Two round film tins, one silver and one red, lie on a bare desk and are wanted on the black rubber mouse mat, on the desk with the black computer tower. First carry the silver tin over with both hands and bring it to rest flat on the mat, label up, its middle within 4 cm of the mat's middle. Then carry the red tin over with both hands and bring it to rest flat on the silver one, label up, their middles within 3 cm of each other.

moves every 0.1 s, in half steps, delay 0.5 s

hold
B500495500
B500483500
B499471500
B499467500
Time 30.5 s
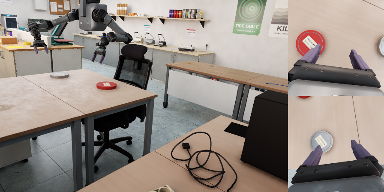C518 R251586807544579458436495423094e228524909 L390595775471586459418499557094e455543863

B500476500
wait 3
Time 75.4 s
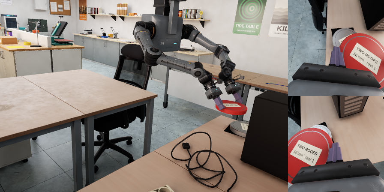C518 R623614561545571445422500437000e515549596 L664614591542571443420499440000e657549705

R516500509
R516492509
hold
hold
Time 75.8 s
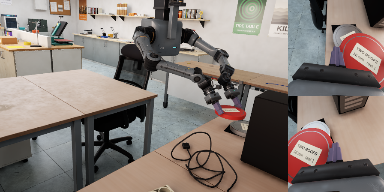C518 R623623561545571445422500437000e515558596 L664623591542571443420499440000e657558705

hold
hold
R530492500 L496494477
R545492490 L510494466
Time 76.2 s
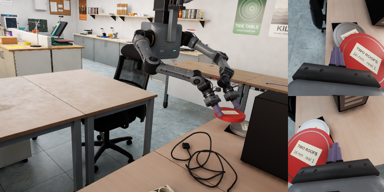C518 R623624561545571445422500437000e515560596 L664624591542571443420499440000e658559705

R560490477 L525492452
R570492469 L533492444
R578492463 L542492438
R582492462 L544494435
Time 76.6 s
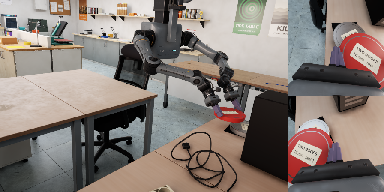C518 R624624561545571445422500437000e516560596 L664624591542571443420499440000e657559704

R574500470 L535504442
R556512484 L518512454
R538518500 L499520469
R527520509 L487522479
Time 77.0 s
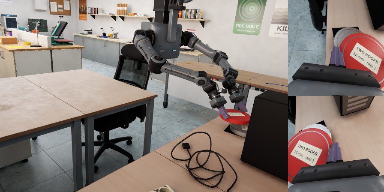C518 R634624552545571445422500437000e530557601 L674624582542571443420499440000e653557696

R522516512 L482518484
R520510513 L480512484
R520506513 L480508484
R520502513 L480504484
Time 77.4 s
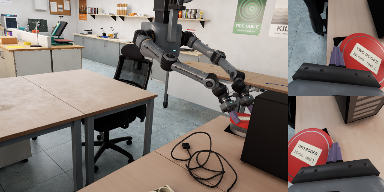C518 R644627544545571445422501437000e546556611 L684627574542571443420499440000e643556685

R520498516
hold
hold
R506496505 L491500497496506502500
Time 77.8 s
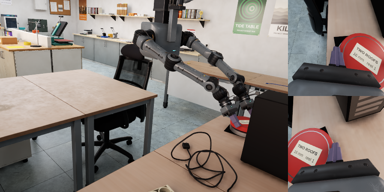C518 R644632543545571445422500437000e550557615 L685632573542571443420499440000e639557683

R490494493501496493500 L506498508
R472486483498498493500 L519490523496506502500
R455480478497500494540 L530480536496504499540
R455464499498498496540 L514464546494502497540
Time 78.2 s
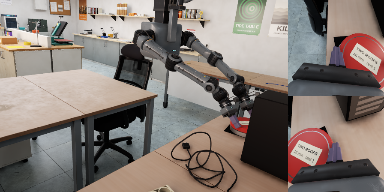C518 R645632543545571445422500437000e550557616 L685632573542571443420499440000e639557683

R454448523498498496540 L491446551494502497540
R450432536496500493540 L479432557494502497540
R446426540494500495540 L475424562494502497540
R445422542496498496540 L474422563494502497540
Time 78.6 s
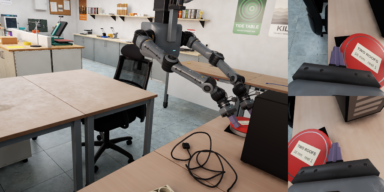C518 R640630541548569445423503436000e538558606 L688631577540569440418497442000e648558691

R448424539497498494540 L474424560494500497540
R453432533497500494540 L478432553494500497540
R461444530496500496533 L482444543494502497532
R478466518 L490466526
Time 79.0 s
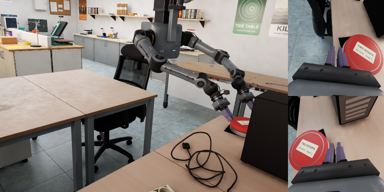C518 R629618547551565443423504436025e516556594 L686618589541565436418497443026e663554711

R493488504 L497488509
hold
hold
hold
